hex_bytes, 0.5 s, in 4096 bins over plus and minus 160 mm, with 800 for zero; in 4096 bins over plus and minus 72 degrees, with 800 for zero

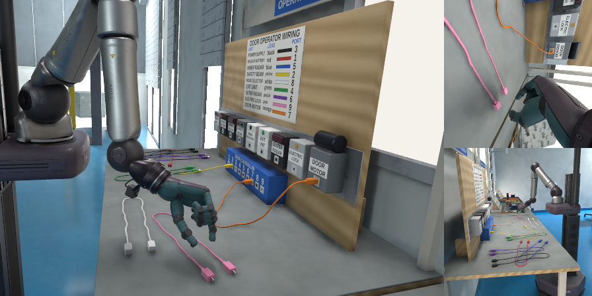R -22 319 605, 40 68 -61, 83 1 55, 15, tips 15 25 124, 15 68 125, 7 43 74, -10 40 66, -21 39 59. Base. Camera 392, 1 21 98, 100 -6 0

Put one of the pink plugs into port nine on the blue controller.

9267F1AA481F805819D71800800800800800800800800800800800800800800800800800800
